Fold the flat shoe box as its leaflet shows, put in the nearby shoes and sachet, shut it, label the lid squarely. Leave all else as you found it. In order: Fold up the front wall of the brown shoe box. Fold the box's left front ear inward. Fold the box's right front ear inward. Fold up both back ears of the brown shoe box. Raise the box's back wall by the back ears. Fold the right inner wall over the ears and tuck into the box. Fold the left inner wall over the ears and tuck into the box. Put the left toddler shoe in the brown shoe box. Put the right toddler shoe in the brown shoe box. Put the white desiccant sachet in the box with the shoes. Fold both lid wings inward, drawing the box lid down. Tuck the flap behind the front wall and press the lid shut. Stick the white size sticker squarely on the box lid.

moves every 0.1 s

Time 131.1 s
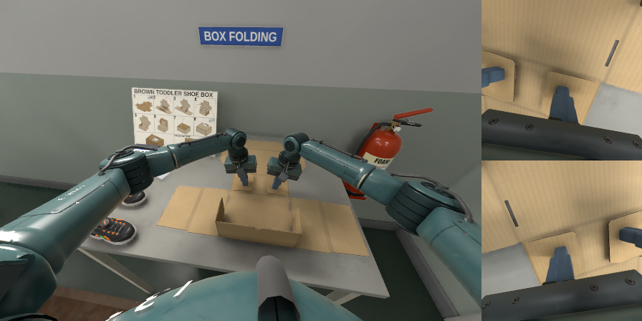C541 R532632361483598502403483514000e582569298 L505631366517598497403518514000e437568320 E509541

hold
L500501500500500500500
R502499499500500501536 L498498500500500500536
R511486498500500502500 L489486502500500499500e487491502
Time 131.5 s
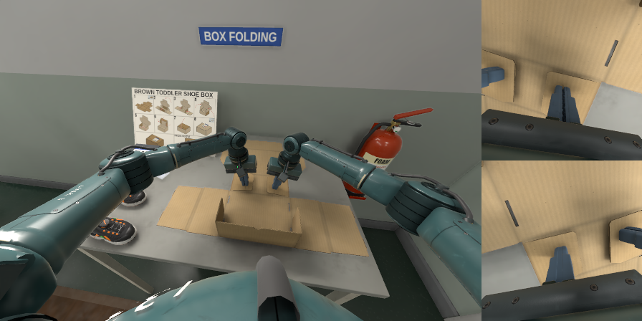C541 R532631361483598502403482514002e583569298 L504630365518598497403518515006e437568320 E509541

R522471496500500503500 L478471504500500497500e474485502
R531464496501500501500 L469464506500500499500
R533467495500500497500 L467467505500500503500
R528469496498500492500 L473469504501500508500
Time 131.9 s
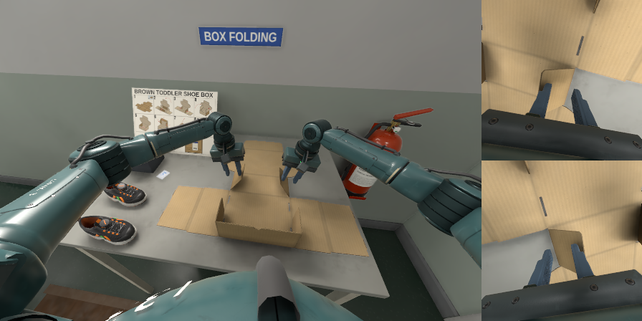C541 R545618360484599503402484515036e593564295 L491616367516599498402516514036e426562320 E509541

R518470500497500489500 L483469503501500512500
R508480514496500489500 L495470501497501512500
R502492528494500491500 L503471500492501511500
R499499527494499494500 L505478500492500508500
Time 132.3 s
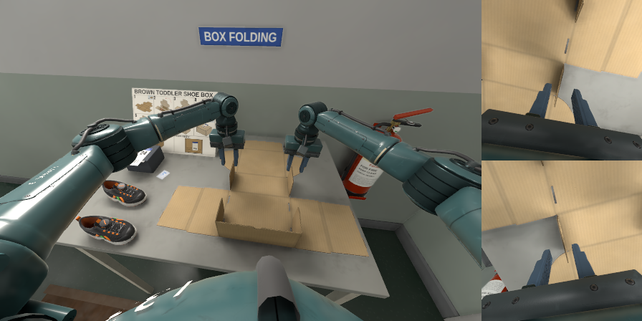C541 R548611366498600496401499515036e585557300 L490604368500600492401501515036e431554322 E509541

R499499515 L503489500495500504500
L500497499
L500500499
hold
hold
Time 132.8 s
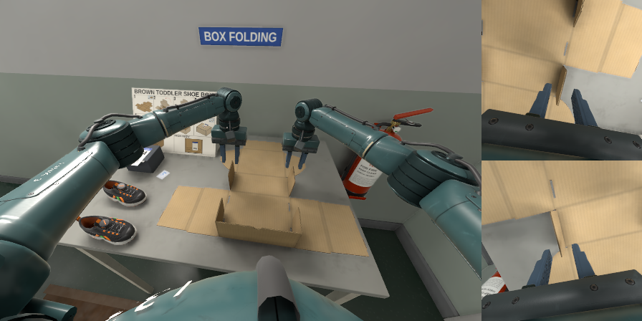C541 R548611369499600495401500514036e579555303 L490602368498599489401500515036e435552323 E509541

R500522500
R499541500
R499535500
R500513501
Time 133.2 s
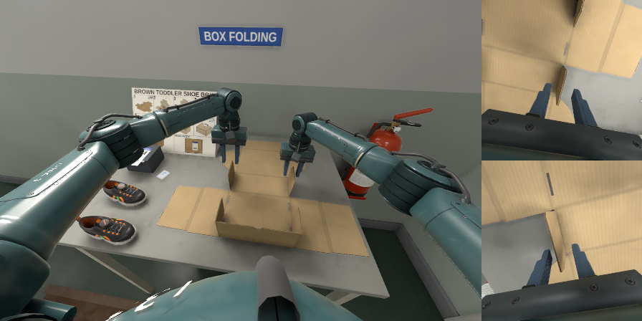C541 R547621368499600494401500514036e577561302 L490602368498599489401500515036e435552323 E509541

hold
hold
R500500500500500500464
hold
